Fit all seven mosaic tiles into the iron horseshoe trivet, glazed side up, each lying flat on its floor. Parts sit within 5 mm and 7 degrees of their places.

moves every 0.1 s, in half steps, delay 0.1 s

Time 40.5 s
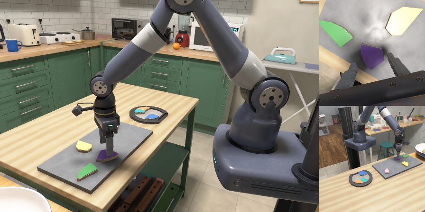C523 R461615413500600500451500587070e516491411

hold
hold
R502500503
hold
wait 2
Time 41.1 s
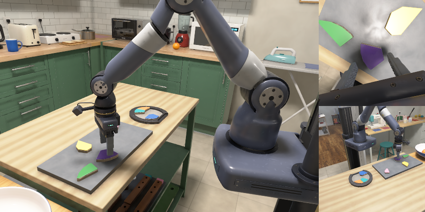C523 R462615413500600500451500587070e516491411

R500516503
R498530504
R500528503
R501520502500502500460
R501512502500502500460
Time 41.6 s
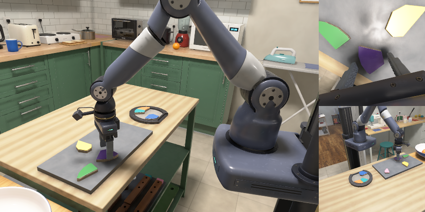C523 R461620413500600500451500587070e514494412

R501504502500500500460
R503500500500500500460
R503498500500500500460
R503498500500500500490
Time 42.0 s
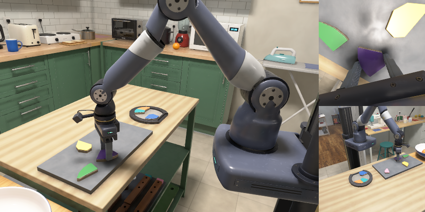C523 R461621413500600500452500588053e512495412

R501498502500500500490
R501498502500500500490
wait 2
R502486499
R502472503
R508466519501512502500
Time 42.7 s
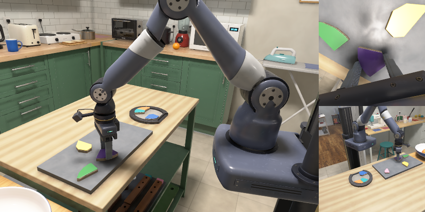C523 R461620413500600500452500588053e513495412

R513470538500524500500
R520478561500532500500
R522486579500536500500
R527492591500538500500
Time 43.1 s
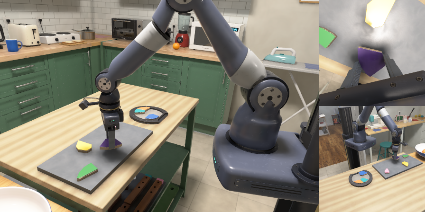C523 R464614423500600500469500595053e517490416

R529494594500538500500
R528496593500536500500
R526498594500536500500
R528500596500536500500
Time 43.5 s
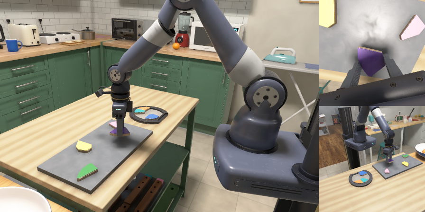C523 R470613444500600499497501600053e520489427

R528498596503538500500
R528498596503538500500
R528498593500536500500
R529498594500536500500
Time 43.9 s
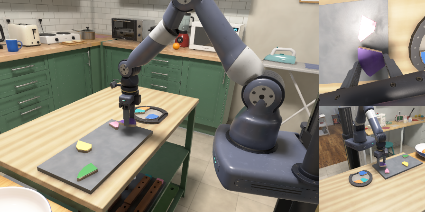C523 R475614465500600500526500597053e524490438

R529500597500538500500
R529504594500536500500
R527506591502536499500
R524512585502536499500
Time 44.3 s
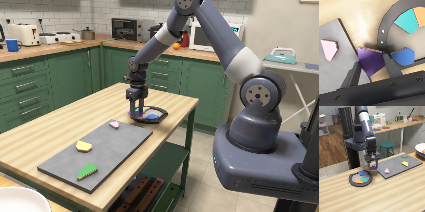C523 R481614486500600499551501586053e527493450

R523516577500536500500
R518516558501530502500
R511516537503522500500
R507508518502512499500
